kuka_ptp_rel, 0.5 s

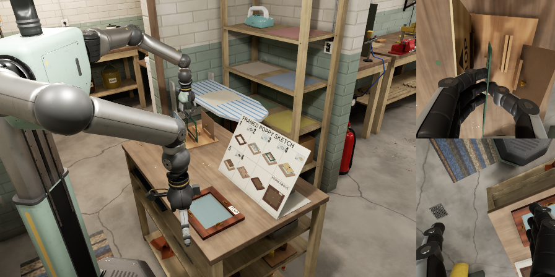R joints 97 31 -125 96 -58 3 43, 525 -195 200, -1 0 -100, -36 93 0, 126, tips 0 -75 145, 23 74 147, 0 74 147, -23 74 147. L joints 78 86 -113 73 -56 9 -68, 338 688 153, -1 0 -100, 84 53 -1, 0, tips 0 10 144, 23 -4 146, 0 -4 146, -23 -4 145. Torso joints 905. Base. Camera 751 -869 878, -17 86 -48, 99 16 -5

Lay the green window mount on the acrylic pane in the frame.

R: PTP_REL {A1 -0.06, A2 -0.10, A3 -0.01, A4 -0.25, A5 0.01, A6 0.13, A7 -0.11}
L: PTP_REL {A1 2.98, A2 -0.76, A3 5.58, A4 10.11, A5 -7.74, A6 -6.35, A7 8.78}
L: SET_index({index_x 0.0, index_y 1.0, index_z -0.1})
L: SET_middle({middle_x 0.0, middle_y 1.0, middle_z 0.0})
